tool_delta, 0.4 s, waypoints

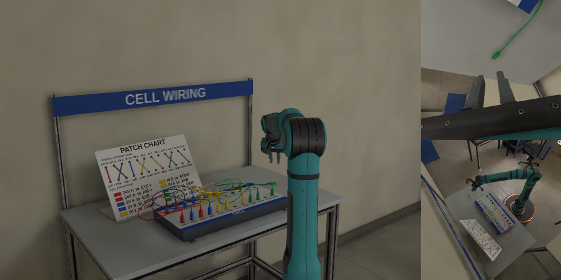R 293 544 1791, 14 89 44, -95 -1 32, 23. Camera 694, 0 24 97, 100 2 0

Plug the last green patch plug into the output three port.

R502507540494485489500
